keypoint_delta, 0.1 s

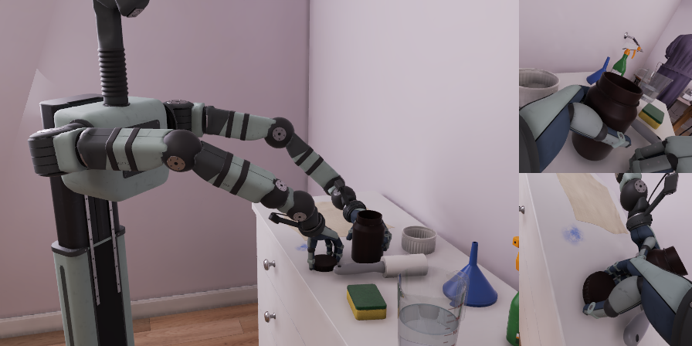R 146 603 1211, 0 100 -1, 72 0 70, 60, tips 13 4 105, 17 76 106, 3 78 105, -11 74 102. L 261 555 1231, -34 30 -89, -93 0 36, 76, tips 13 3 105, 17 -88 103, 3 -82 106, -10 -85 102. Camera 1476, 0 29 96, 100 2 0

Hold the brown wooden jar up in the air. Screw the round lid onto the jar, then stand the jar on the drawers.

R500493500511500509489500489t501531495i499481499m500490499r501494500 L500501500515500495487501505t498471501i500510503m500514499r500506501
